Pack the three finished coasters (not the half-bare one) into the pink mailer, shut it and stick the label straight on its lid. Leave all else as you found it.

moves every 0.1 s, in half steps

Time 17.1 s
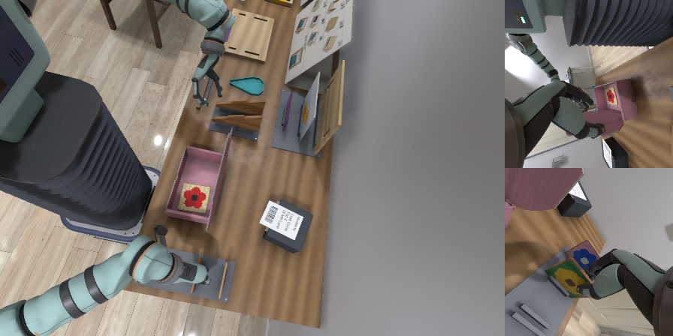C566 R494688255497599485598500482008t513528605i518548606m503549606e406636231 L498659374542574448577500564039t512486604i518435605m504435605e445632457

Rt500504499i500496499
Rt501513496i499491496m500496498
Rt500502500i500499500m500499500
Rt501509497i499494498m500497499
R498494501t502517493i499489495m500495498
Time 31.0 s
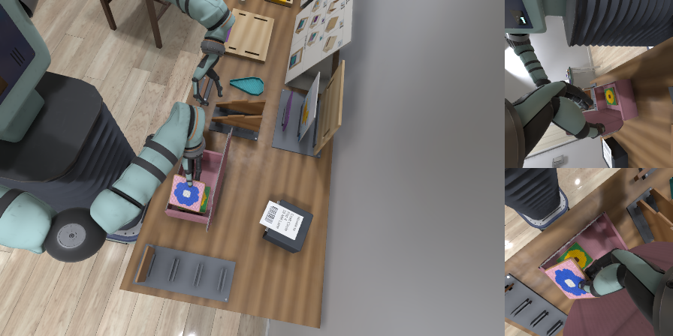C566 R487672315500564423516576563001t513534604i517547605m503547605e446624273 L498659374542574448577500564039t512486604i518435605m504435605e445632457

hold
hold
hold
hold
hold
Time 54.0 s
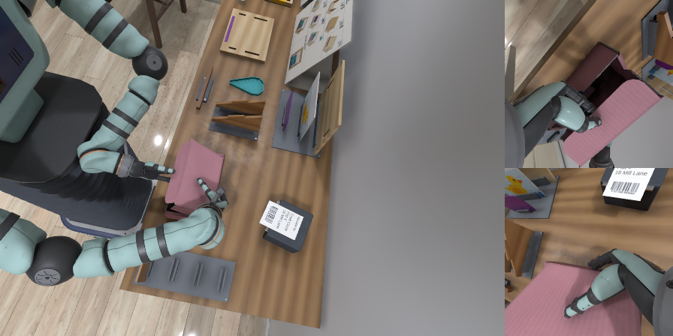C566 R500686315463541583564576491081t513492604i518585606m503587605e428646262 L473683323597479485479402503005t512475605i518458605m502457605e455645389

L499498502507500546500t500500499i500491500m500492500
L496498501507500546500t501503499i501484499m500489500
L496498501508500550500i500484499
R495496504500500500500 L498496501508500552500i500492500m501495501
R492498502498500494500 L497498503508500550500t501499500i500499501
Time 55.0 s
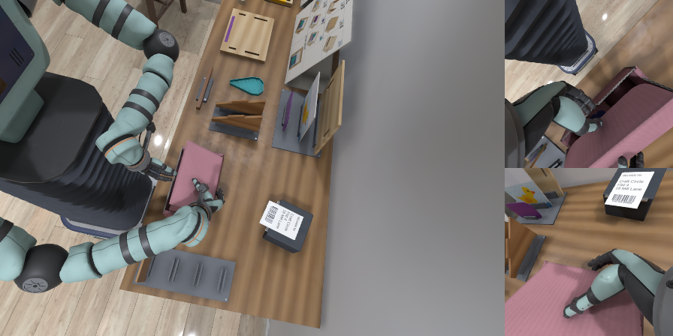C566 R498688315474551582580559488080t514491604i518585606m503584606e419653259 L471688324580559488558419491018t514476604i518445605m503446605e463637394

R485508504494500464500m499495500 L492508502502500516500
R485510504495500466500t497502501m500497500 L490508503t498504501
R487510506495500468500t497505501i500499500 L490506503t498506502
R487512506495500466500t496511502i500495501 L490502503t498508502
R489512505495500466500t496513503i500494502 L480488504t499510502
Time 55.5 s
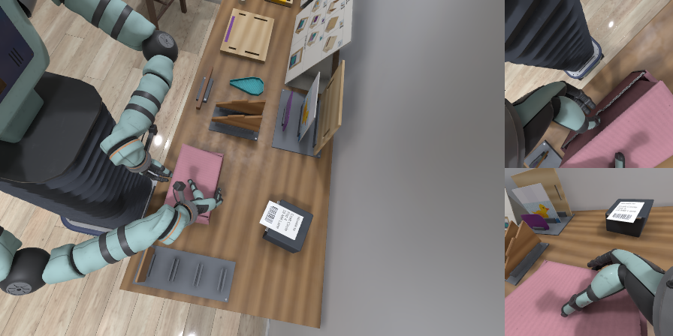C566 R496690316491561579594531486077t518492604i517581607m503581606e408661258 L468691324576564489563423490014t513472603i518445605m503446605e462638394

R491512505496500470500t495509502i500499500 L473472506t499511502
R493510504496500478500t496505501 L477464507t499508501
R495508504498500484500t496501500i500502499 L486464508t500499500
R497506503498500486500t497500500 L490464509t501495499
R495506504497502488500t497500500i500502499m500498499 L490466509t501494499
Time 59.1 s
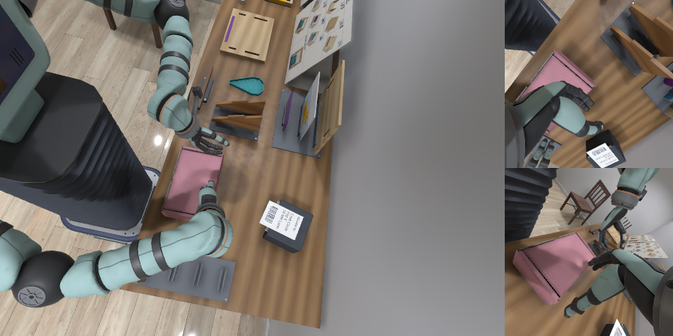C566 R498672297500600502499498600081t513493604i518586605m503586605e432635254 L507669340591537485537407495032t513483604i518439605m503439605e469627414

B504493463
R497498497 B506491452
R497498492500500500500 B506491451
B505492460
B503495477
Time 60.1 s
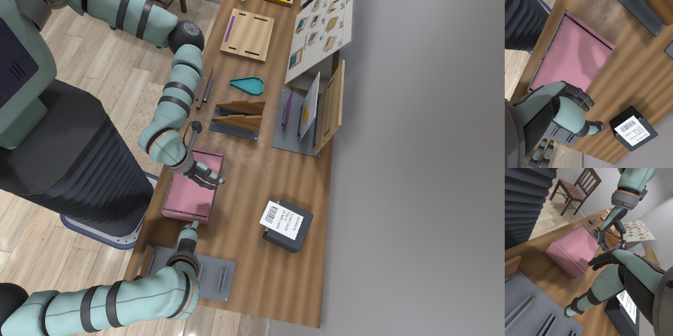C566 R489672273500600501516499599081t513493604i518586605m503586605e416635240 L505669313588537469536407489032t513483604i518439605m503439605e480627392

hold
hold
hold
hold
L503500501
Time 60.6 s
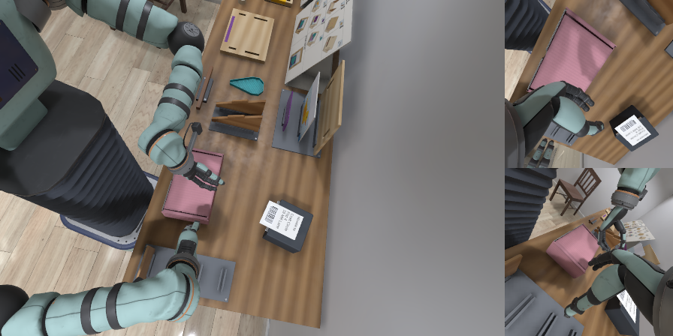C566 R489672272500600501516499599081t513493604i518586605m503586605e416635240 L505669312588537470536407489032t513483604i518439605m503439605e480627392

L527514496499506494500
L553530490497510488500
L563538487496510487500
L565542486496510487500
L562544485494508487500
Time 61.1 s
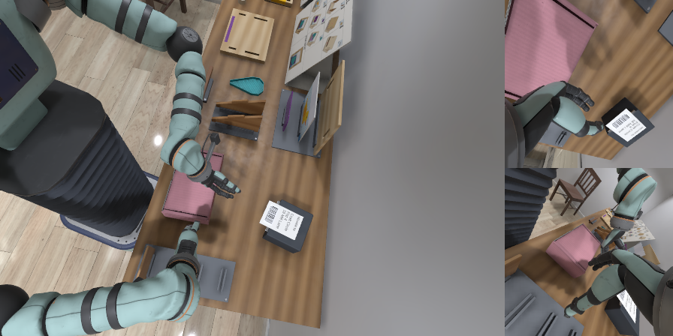C566 R489672272500600501516499599081t513493604i518586605m503586605e416635240 L518677309588529463527404489032t513483604i518439605m503439605e478631391

L560546482494508487500
L558548478495506485500
L552548479494502487500
L530528488496502493500
L508506498
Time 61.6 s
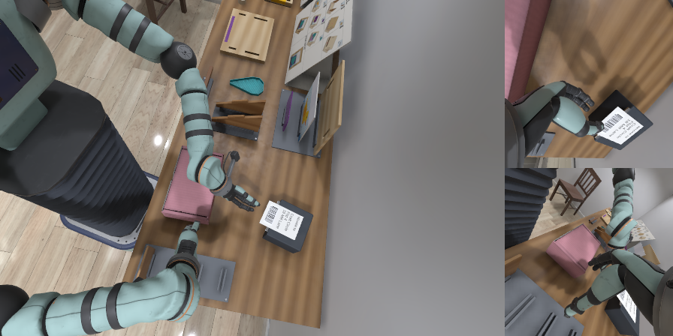C566 R489672272500600501516499599081t513493604i518586605m503586605e416635240 L533689304589518458516402492032t513483604i518439605m503439605e475635383

hold
hold
hold
hold
Rt500507500i500493500m500494500 L511498495t500495500i500505500m500506500
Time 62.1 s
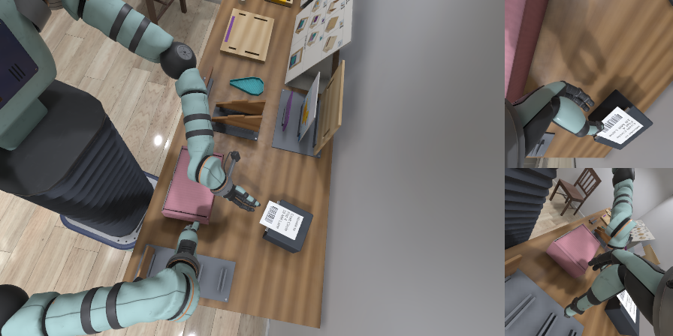C566 R489672272500600501516499599081t513493604i518586605m503586605e416635240 L533690304589518458516402492032t513483604i518439605m503439605e475635383

Rt500512500i500487500m500489500 L520498490
Rt500512500i500487500m500488500 L523498489
Rt500511500i500488500m500488500 L524498490t500496500i500505500m500506500
Rt500512500i500488500m500488500 L522498491500498500500t500497500i500504500m500506500
Rt500506500i500495500m500489500 L521496492t500496500i500505500m500506500
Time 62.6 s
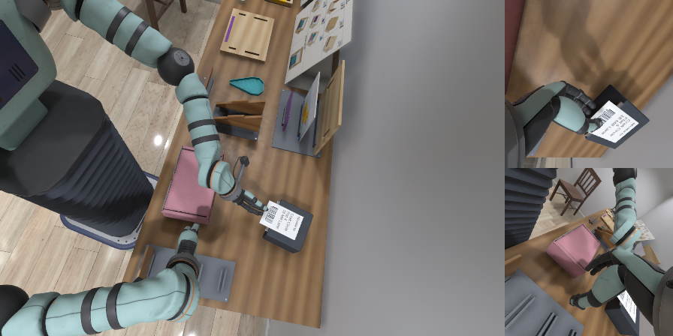C566 R489672272500600501516499599048t513508605i518568605m503570605e416635240 L540690301589518458516402492018t513477604i518446605m503447606e474633376

Rt500505500i500495500m500495500 L512496497i500505500m500506500
Rt500503500i500497500m500496500 Lt500496500i500505500m500506500
Rt500503500 Lt500496500i500505500m500506499
Rt499500500i500499500m500499500 Lt500496500i500505500m500506499
Rt500505499i500497499m500498499 Lt500496500i500505500
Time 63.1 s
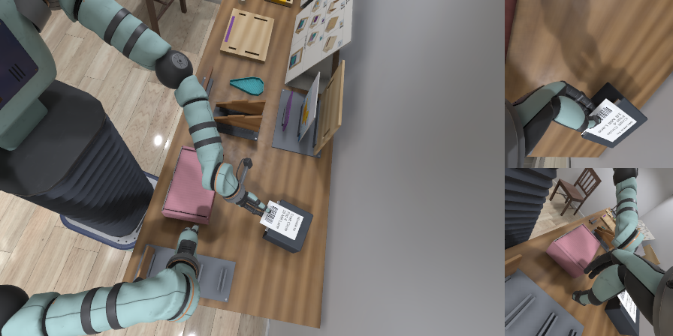C566 R489672272500600501516499599036t513514605i518563605m503563605e416635240 L541690300589518459516402492005t513471604i518453605m503456605e473633374

Rt500502500i500499500m500499500 Lt500496500i500505500
Rt500504500i500498500m500498500 Lt500496500i500504500
Rt500500501i500501500m500501500 Lt500499499i500502499
Rt500499500i500501500m500501500 Lt500495498i499504498m501502499
Rt500499500 L498494501t501490496i499506496m501504498
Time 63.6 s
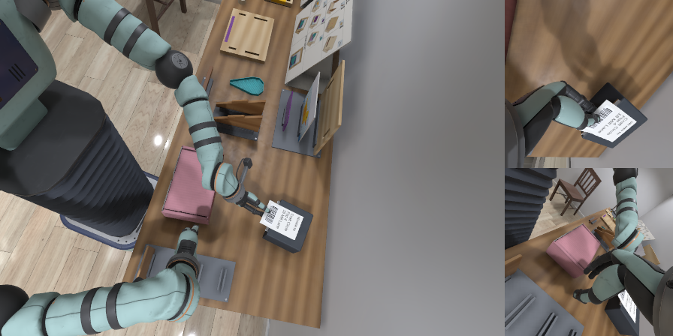C566 R489672272500600501516499599033t513517605i518562605m503562605e416635240 L541690300589518459516402492000t513469604i518459605m503458605e473633374

L495484503t501487495i499505497m501504498
L489474505
L482468509499500498500i499507497m500505498
L479464512498500496500
L471462514497500495500i500508497
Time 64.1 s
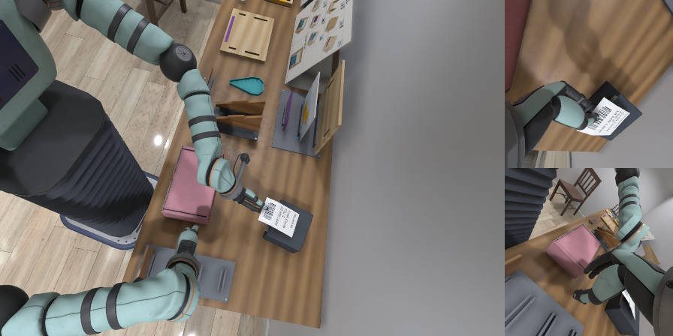C566 R489672272500600501516499599034t513516605i518562605m503563605e416635240 L539685301589517459515401493000t513467603i517458605m504459605e476631379

L464462518496500493500
R498498505 L453466523496498491500
R498498510 L442470526496496491500
R499498516 L428478531496492493500
R500498522 L418488533496488493500
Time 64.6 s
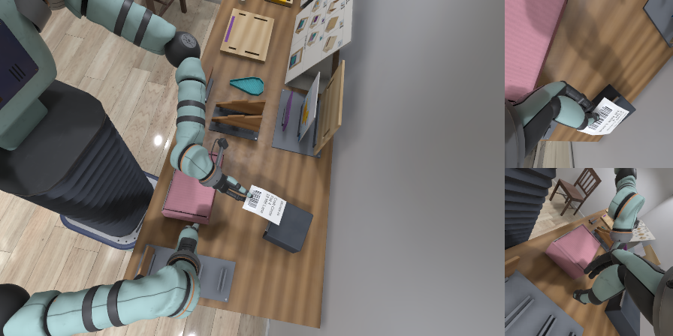C566 R489673274500600501516499599034t513516605i518562605m503563605e416635241 L524676308592509461508400497000t513467603i518458605m503459605e476634392

R499498530 L412498534498484492500
R501500533 L408502534499482494500
R499502534 L406506535497482495500
R498502537 L408508534497484495500
R497504539 L412508529499486494500
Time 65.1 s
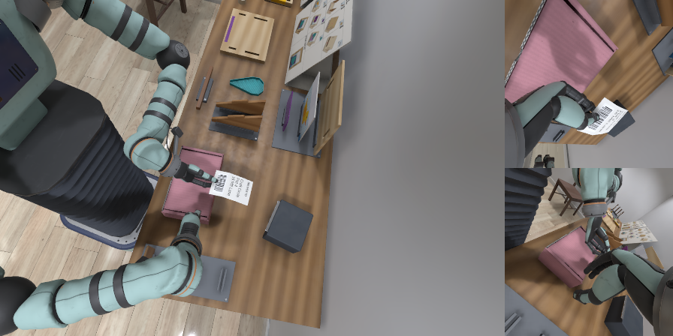C566 R489674283500600501516499599034t513516605i518562605m503563605e418637244 L500677317597503475503400500000t513467603i518458605m503459605e468648397

R498506541 L417508527500486496500
R497508544 L424510522499490498500
R494510547 L428512517499492498500
R491512551 L435512516
R492514548 L443512515499496498500
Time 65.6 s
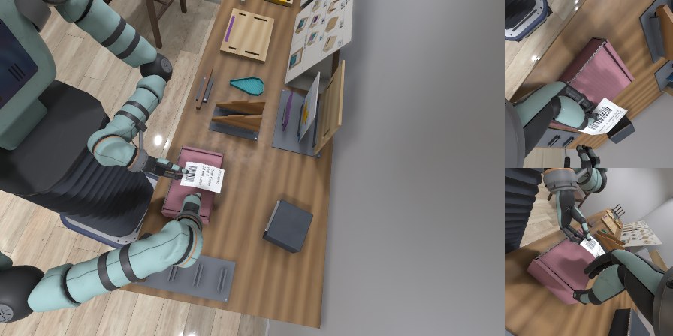C566 R488677295500600501516499599034t513516605i518562605m503563605e419640249 L480680324598501483501400500000t513467603i518458605m503459605e454661397

R495508531 L466506508
L487500502
hold
hold
hold
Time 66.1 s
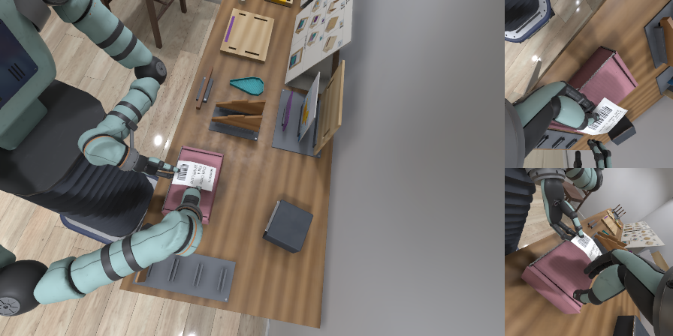C566 R488678299500600501516499599034t513516605i518562605m503563605e419641250 L475681324599500484500400501000t513467603i518458605m503459605e450664397

Lt500490497m500505497
hold
R496496500
hold
hold
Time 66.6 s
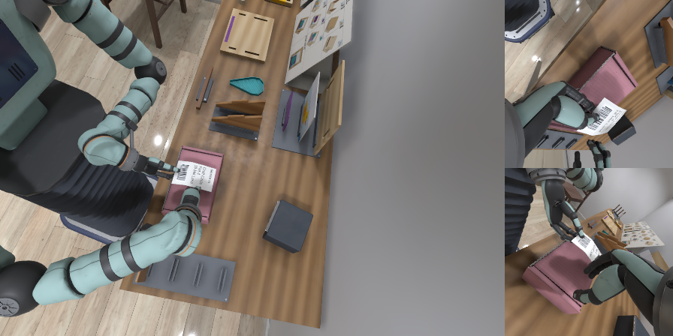C566 R488678299500600501516499599034t513516605i518562605m503563605e419642250 L475681324599500484500400501000t513467604i518458605m502460604e450664397

hold
R499500525 L499508503506502499500
R499504549 L499518503513504500500
R499506558 L497520504513504500500
R499508558 L497518504512504503500
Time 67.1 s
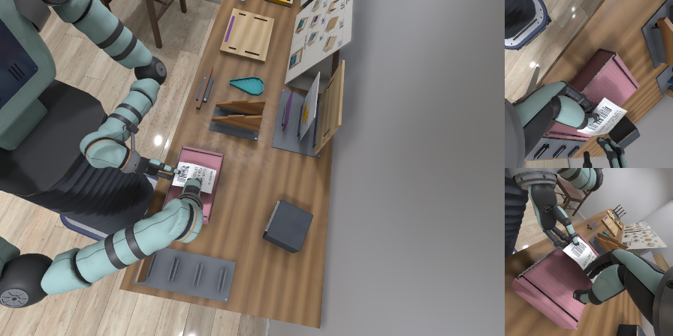C566 R488680307500600501516499599034t513516605i518562605m503563605e421643254 L475685325598501482500400493000t513467604i518458605m502460604e450664397

R499510552 L498510501510502515500
R497512544 L497502499508502530500
R495514540 L497500499506500535500e499500498
R496516538 L498500501506500535500
R497518530 L498500501506500535500
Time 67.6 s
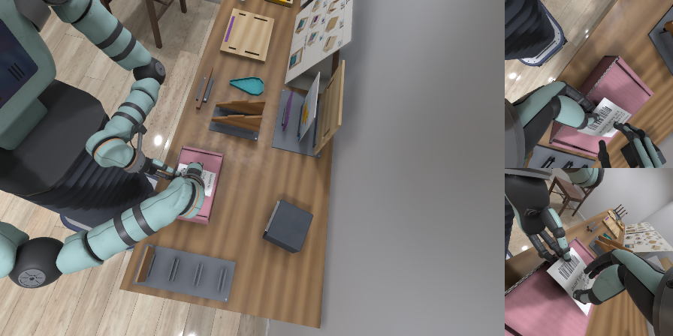C566 R488684319500600501516499599034t513516605i518562605m503563605e423645262 L475688325594527481525404486000t513467604i518458605m502460604e449664396

R498520519 L498498501505500533500
R498518510 L500496500503500521500
R498516501
R497514499 L497498499
R498514501
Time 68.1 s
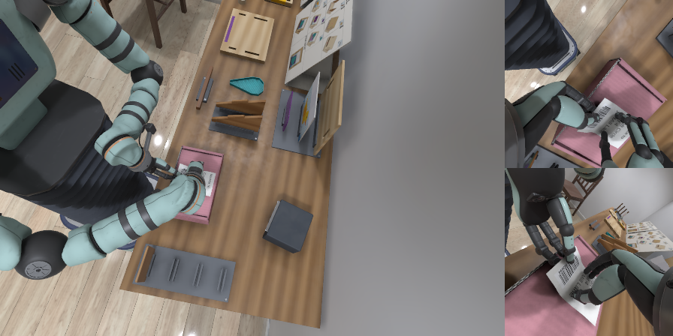C566 R488689322500600501516499599034t513516605i518562605m503563605e422647265 L475688325589543482540410483000t513467604i518458605m502460604e448665395

Lt499489496m502505497
Rt499500500
hold
R497504499 L498496501
Lt500491497i499505498m500504498
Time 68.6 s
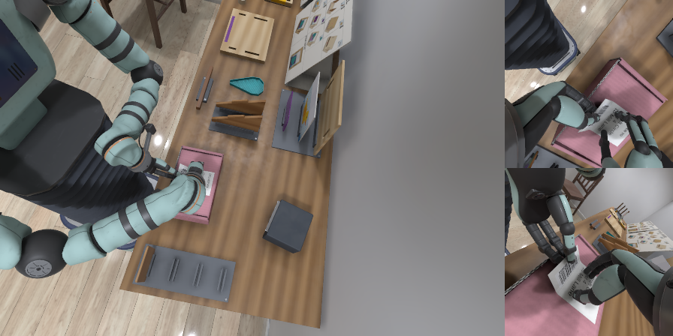C566 R488690322500600501516499599034t513516605i518562605m503563605e422647265 L475688325589543482540410483000t513468604i518458605m505459604e448665395

L498494501t500497499i500502499m500501499
R498504501 L498492501t500501500i500499500m500499500
Rm501500501 L498492501t500501500i500499500m500499500
Rt498500500 L496492502t500502500i500499500m500499500
L492494502t500503500i500498500m500498500
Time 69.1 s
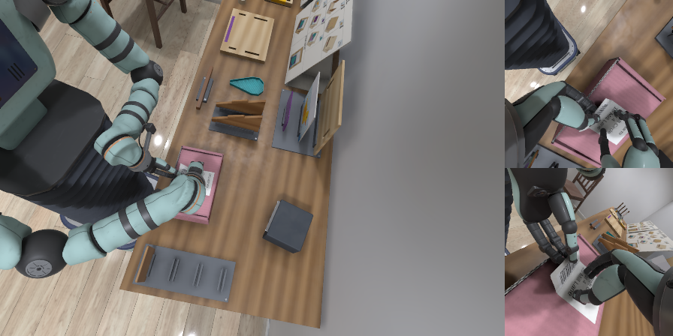C566 R488690322500600501516499599034t514516604i518562605m504562605e422647265 L475688325589542482540410483001t513469604i518455606m505457605e448665395

Rt498501500 L490496503t500506500i500493499m500493500
L488496503t500504500i500491499m500490499
Rt497501500 L488496503m499490499
R497504499 L487496502i499495499m499493499
Rm499501501 L486498503m498495499
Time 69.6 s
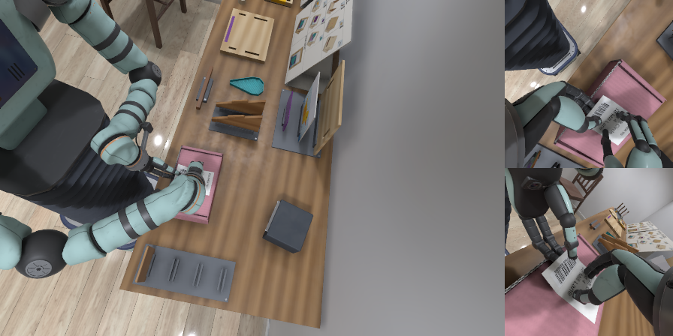C566 R488690322500600501516499599034t513516605i518562605m504562605e422647265 L473687325589542482539410483016t513474604i519445605m505446605e446666395

L486498503m498499500
Rt497501500 L484498503i499501499m499502500
L483498502m500503500
Rm499502500 L486498503i500502500
L490498503i500502501m500502501
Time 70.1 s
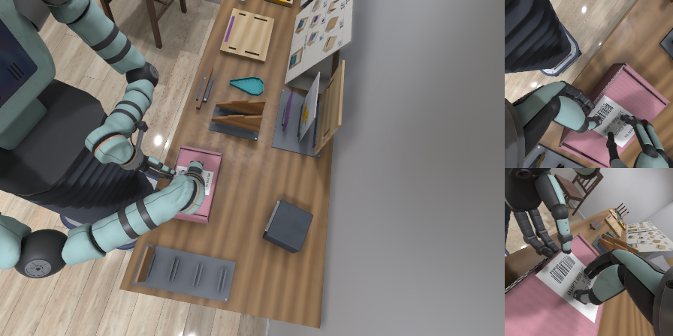C566 R488690322500600501516498599033t512517605i518562605m503562605e422647265 L470687325589542482540410483016t513474604i517445604m503446605e444668395

L492498502
Rm500501500 L492498502
L492498502
Rt498499500 L494498501
Rm501500501
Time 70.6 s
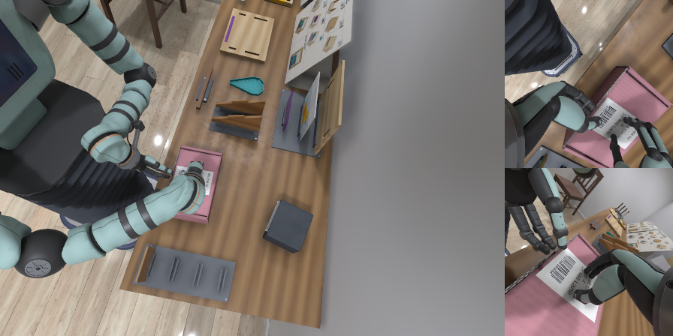C566 R488690322500600501516499599033t512517604i518562605m503563605e422647265 L468688326589542482540410483015t513474604i517447605m503447606e442668395

hold
hold
R502492499t499499500 L495490513t499506500i500494500m500494500
R508482498 L490482529t499512500i500489500m500488500
R531482496 L483476544t500515500i500486500m500485500
R551492495t501500500m500500499 L481472552t500511500
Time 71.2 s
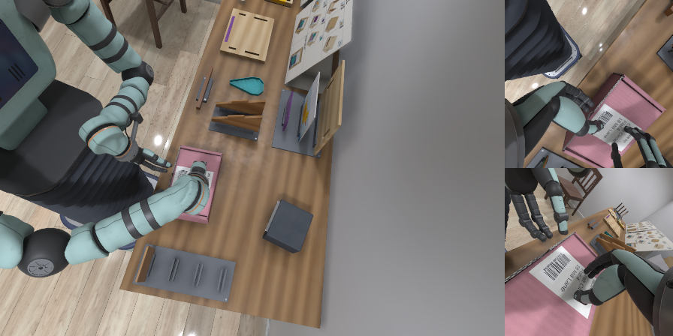C566 R492688321500600502516498599034t511516604i518562605m504563606e425644267 L466685331589543482540410483034t512484604i517437605m503437606e438670399

R538506497 L482470555
R515514499499498498500 L482470555
R502510499t501500500 L482472549e436518520
R496502497 L482472545e426520512
R495492498 L485478538e432516506
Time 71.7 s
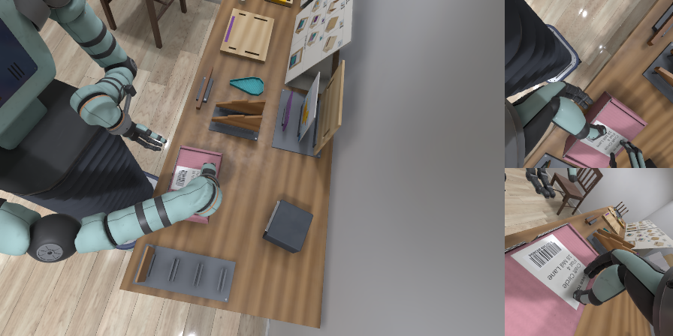C566 R497690321500600501515499599034t512516604i518562605m504563605e429641272 L462677346589543481540410483045t513490604i517432605m503432606e422675407

R487482500m500499500 L490484529e448508503
R456484506 L494490516
R423492511
R409496513
R411500514 L497496499
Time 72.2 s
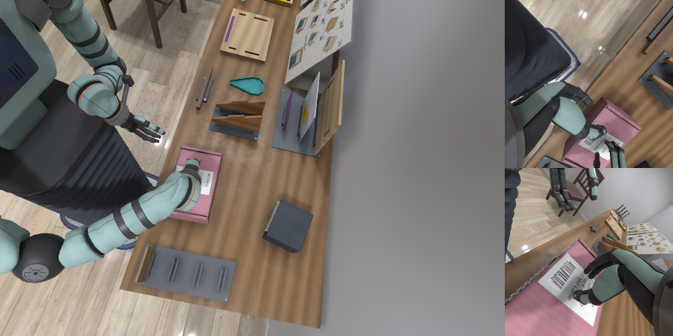C566 R483688323501600501516499599034t513516604i518562605m504562605e420648262 L460675350589542482540410483045t513490604i517432605m503432606e415676407

R442512508
R475520503
R495514503
R498500501
R498482496 L498498501
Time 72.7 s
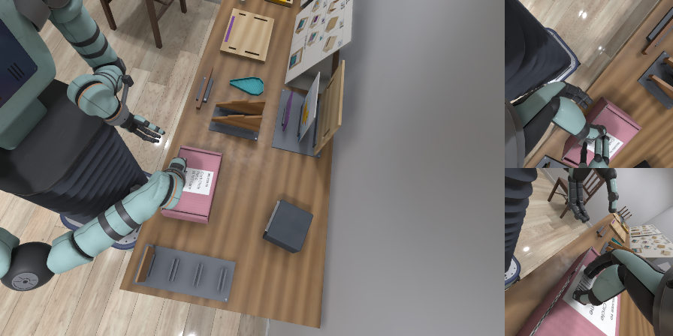C566 R475691324500600501515499599034t513515604i518562605m504562605e415652259 L461675350589542482540410483045t513490604i517432605m503432606e415676407

R498464487e504492489
R500452460
R501446433
R502446421
R503446419
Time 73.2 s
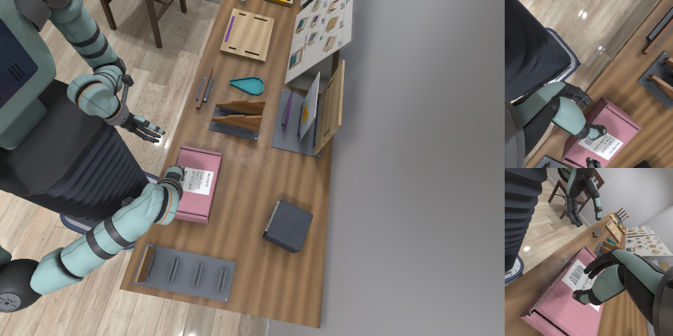C566 R476678311501600501515499599034t513516604i518562605m504562605e414647250 L460675350589542482540410483045t513490604i517432605m503432606e415676407

R501446420
R502448426
R500468455
R497488486
hold
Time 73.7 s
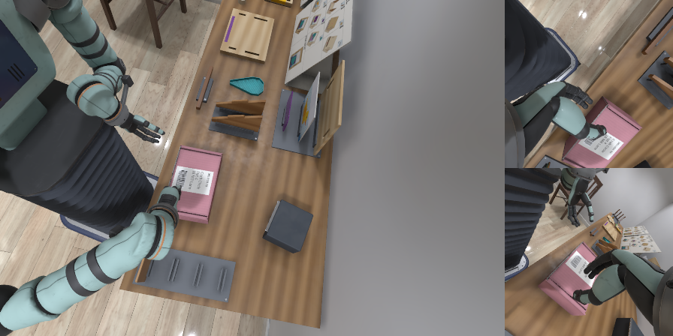C566 R476669296501600501515499599034t513516604i518562605m504562605e412640240 L460675350589542482540410483045t513490604i517432605m503432606e415676407

R499498503
hold
hold
hold
R499498503
hold
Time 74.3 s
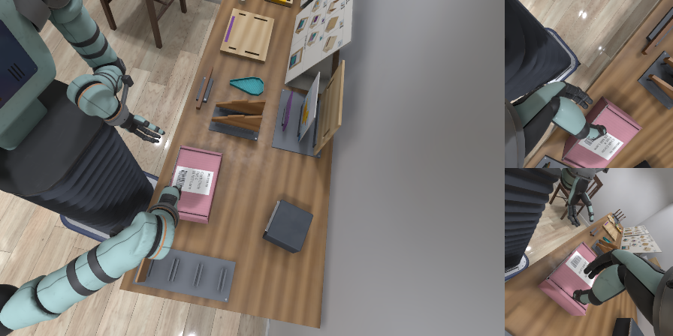C566 R477669296500600501515499599034t513516604i518562605m504562605e412640240 L460675350589542482540410483045t513490604i517432605m503432606e415676407

hold
hold
hold
hold
hold
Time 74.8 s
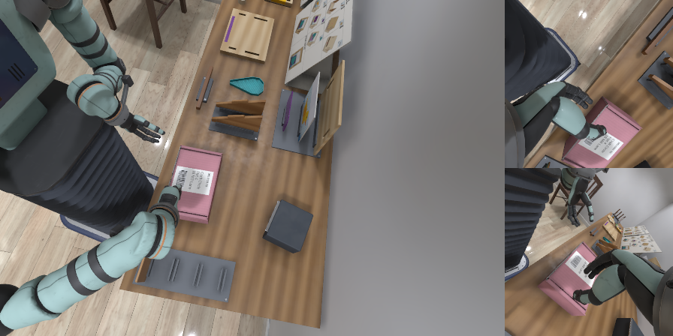C566 R477669296500600501515499599034t513516604i518562605m504562605e413640240 L460675350589542482540410483045t513490604i517432605m503432606e415676407

hold
hold
hold
hold
hold
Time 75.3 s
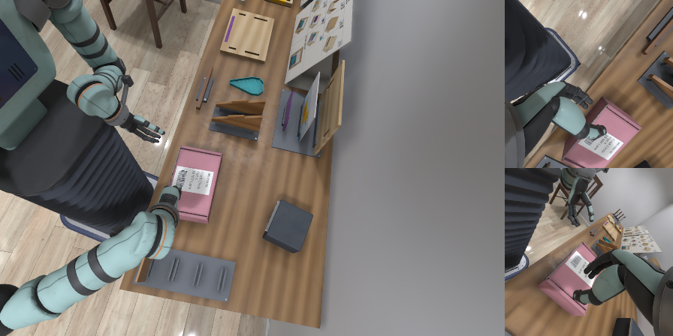C566 R477669296500600501515499599034t513516604i518562605m504562605e413640240 L460675350589542482540410483045t513490604i517432605m503432606e415676407

done
